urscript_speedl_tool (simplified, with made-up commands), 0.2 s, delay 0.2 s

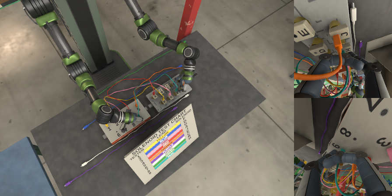R -45 1086 319, 43 86 28, -88 33 34, 2, tips 0 -21 146, 12 -21 98, -12 17 144. L 205 1077 500, -34 88 -33, 29 -23 -93, 1, tips 0 19 145, 12 22 98, -12 -18 147. Base. Camera 1979, 1 93 38, 100 -1 0

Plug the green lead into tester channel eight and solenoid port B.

right: speedl(in_tool([0.007, -0.017, -0.044, 0.00, 0.00, 0.00]), a=5)
right: rq_move(253)
right: set_thumb([0.000, 0.000, 0.000])
right: set_index([0.000, 0.000, 0.000])
right: set_middle([0.000, 0.000, 0.000])
left: speedl(in_tool([-0.042, 0.023, -0.032, -0.02, 0.01, -0.04]), a=5)
left: rq_move(255)
left: set_thumb([0.000, 0.000, 0.000])
left: set_index([0.000, 0.000, 0.000])
left: set_middle([0.000, 0.000, 0.000])
set_base([0.000, 0.000, 0.00])
